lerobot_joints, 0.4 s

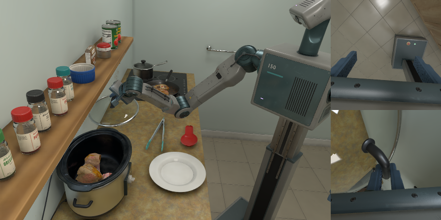R joints 35 29 92 -31 -112 -62, 596 -612 294, -1 -81 -59, 52 -51 69, 14. L joints -24 143 123 124 -42 30, 452 376 320, 0 0 -100, 0 -100 0, 110. Torso joints 910. Camera 1176 353 873, -60 -62 -50, -74 67 6
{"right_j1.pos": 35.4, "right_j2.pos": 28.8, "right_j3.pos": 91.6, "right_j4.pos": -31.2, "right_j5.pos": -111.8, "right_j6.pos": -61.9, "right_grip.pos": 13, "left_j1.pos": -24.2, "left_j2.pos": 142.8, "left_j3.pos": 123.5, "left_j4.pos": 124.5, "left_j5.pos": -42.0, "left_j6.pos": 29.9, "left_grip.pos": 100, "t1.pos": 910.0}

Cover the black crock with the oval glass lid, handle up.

{"right_j1.pos": 44.3, "right_j2.pos": 14.1, "right_j3.pos": 81.1, "right_j4.pos": -46.2, "right_j5.pos": -108.8, "right_j6.pos": -62.5, "right_grip.pos": 0, "left_j1.pos": -23.9, "left_j2.pos": 142.2, "left_j3.pos": 123.7, "left_j4.pos": 123.9, "left_j5.pos": -42.3, "left_j6.pos": 30.2, "left_grip.pos": 100, "t1.pos": 910.3}
